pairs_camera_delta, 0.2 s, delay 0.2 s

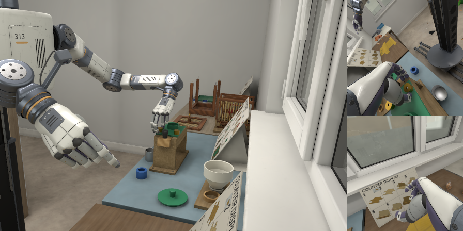R -130 76 545, 58 61 54, 49 26 -83, 40, tips 15 9 124, 15 85 125, 6 44 74, -10 40 66, -22 39 59. L -65 57 1241, -5 96 28, 43 -23 87, 40, tips 11 -18 124, 24 -73 126, 6 -73 126, -10 -40 66, -21 -39 60. Base. Camera 585, 5 -96 -28

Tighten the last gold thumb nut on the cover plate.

R: position x=+0 y=+1 z=-1 grip=-1 thumb thumb_x=+0 thumb_y=+0 thumb_z=+0 index index_x=+0 index_y=+0 index_z=+0 middle middle_x=+0 middle_y=+0 middle_z=+0 ring ring_x=+0 ring_y=+0 ring_z=+0 little little_x=+0 little_y=+0 little_z=+0 | L: position x=+4 y=-2 z=+7 rotation rx=+1.1 ry=-17.4 rz=-5.4 grip=-4 thumb thumb_x=+3 thumb_y=-4 thumb_z=+1 index index_x=+0 index_y=-1 index_z=+0 middle middle_x=+0 middle_y=+0 middle_z=+0 little little_x=+0 little_y=+0 little_z=+0 | base forward=+0 left=+0 turn_left=+0.0
